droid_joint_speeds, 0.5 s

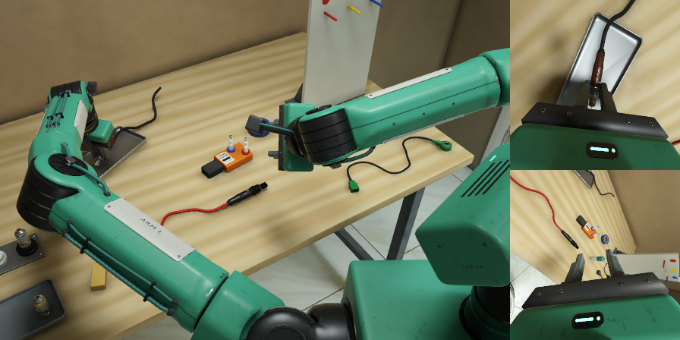R joints 128 -7 -93 101 -107 73 -159, 469 245 1055, 71 31 -63, 67 -3 74, 42. L joints -61 123 37 57 126 -61 -30, 690 655 829, 28 -6 -96, -28 -96 -2, 20. Torso joints 457. Camera -272 295 1673, 73 -1 -68, -1 -100 0

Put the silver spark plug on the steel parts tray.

[0.00, 0.00, 0.00, 0.00, 0.00, 0.00, 0.00, 0.62, 0.00, 0.00, -0.01, 0.01, 0.00, 0.01, 0.02, 1.00, 0.000]
